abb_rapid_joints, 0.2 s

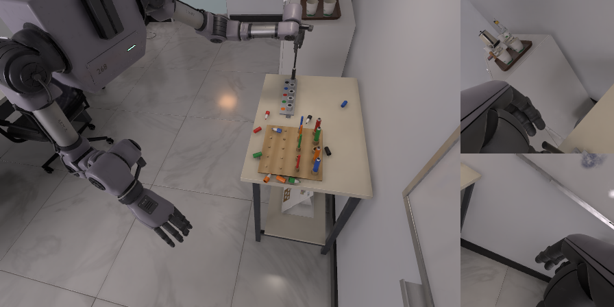R joints -11 4 136 2 -88 3, 380 -280 208, 0 0 -100, 100 0 0, 96, tips 15 -12 123, 26 105 124, 5 106 125, -16 106 122, -40 102 103. L joints 15 48 72 8 -86 78, 417 727 213, -3 2 -100, 3 -100 -2, 28, tips 15 -26 124, 22 -68 125, 5 -69 125, -12 -41 60, -27 -38 56. Torso joints 519. Base. Camera 726 -431 849, -36 52 -77, 88 46 -10
T_ROB_R: MoveAbsJ [-11.1,3.6,136.4,2.2,-88.3,2.6], vmax, fine, tool0;
T_ROB_R: g_MoveTo 96.0;
T_ROB_R: Set_thumb [15.0,-12.1,123.1];
T_ROB_R: Set_index [25.9,105.4,124.4];
T_ROB_R: Set_middle [5.0,106.3,125.3];
T_ROB_R: Set_ring [-16.1,106.2,121.7];
T_ROB_R: Set_little [-39.7,102.0,103.2];
T_ROB_L: MoveAbsJ [14.7,47.9,72.2,8.2,-86.2,78.4], vmax, fine, tool0;
T_ROB_L: g_MoveTo 27.6;
T_ROB_L: Set_thumb [14.6,-25.7,124.0];
T_ROB_L: Set_index [22.3,-67.9,125.1];
T_ROB_L: Set_middle [5.0,-68.6,125.2];
T_ROB_L: Set_ring [-11.5,-41.4,60.2];
T_ROB_L: Set_little [-27.2,-38.1,55.6];
Set_torso [518.7];
Set_base [0.0,0.0,0.0];

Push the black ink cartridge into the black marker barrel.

T_ROB_R: MoveAbsJ [-11.1,3.5,136.4,2.2,-88.2,2.5], vmax, fine, tool0;
T_ROB_L: MoveAbsJ [14.2,50.4,71.5,11.1,-85.6,79.2], vmax, fine, tool0;
T_ROB_L: g_MoveTo 45.6;
T_ROB_L: Set_thumb [14.6,-15.7,124.0];
T_ROB_L: Set_index [23.2,-77.0,125.0];
T_ROB_L: Set_middle [5.0,-77.1,125.2];
T_ROB_L: Set_ring [-11.5,-40.3,65.3];
T_ROB_L: Set_little [-26.9,-37.3,58.6];
Set_base [0.3,-0.1,0.0];
